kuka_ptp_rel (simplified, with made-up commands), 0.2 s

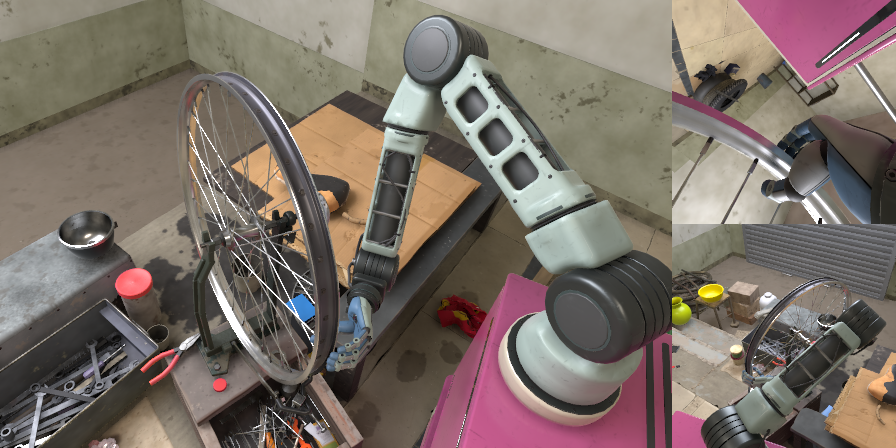R joints 37 65 26 135 -117 -65 -97, 623 78 611, 52 85 8, -85 52 -1, 39, tips 13 11 104, 18 63 106, 3 61 105, -11 61 102, -24 63 92. Camera 494 465 1340, 24 -66 -71, -90 -43 9

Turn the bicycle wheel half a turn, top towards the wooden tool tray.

PTP_REL {A1 -0.02, A2 0.04, A3 0.04, A4 0.15, A5 0.11, A6 0.12, A7 -0.17}
GRIP(79.4)
SET_thumb({thumb_x 0.1, thumb_y -8.3, thumb_z 0.5})
SET_index({index_x 0.0, index_y 15.0, index_z -0.1})
SET_middle({middle_x 0.0, middle_y 14.4, middle_z 1.2})
SET_ring({ring_x -0.1, ring_y 14.2, ring_z -0.1})
SET_little({little_x -0.2, little_y 14.3, little_z -3.8})
